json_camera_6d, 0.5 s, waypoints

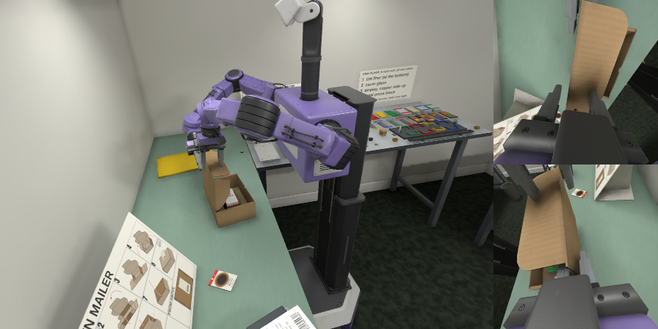R -184 9 1157, 30 91 -30, -94 23 -26, 18. L -131 0 1030, -3 88 48, 94 -14 30, 54. Base. Camera 1555, -7 -86 -51
{"right": {"position": [-0.184, 0.009, 1.157], "rotation": [0.163, -0.360, -0.918, -0.940, 0.225, -0.256], "gripper": 0.018}, "left": {"position": [-0.131, 0.000, 1.030], "rotation": [-0.326, -0.463, 0.824, 0.945, -0.136, 0.298], "gripper": 0.054}, "base": [0.000, 0.000, 0.000]}

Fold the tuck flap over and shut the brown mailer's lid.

{"right": {"position": [-0.197, -0.014, 1.180], "rotation": [0.201, -0.248, -0.948, -0.938, 0.229, -0.259], "gripper": 0.090}, "left": {"position": [-0.122, 0.009, 1.042], "rotation": [-0.343, -0.459, 0.820, 0.939, -0.144, 0.312], "gripper": 0.054}, "base": [0.000, 0.000, 0.000]}
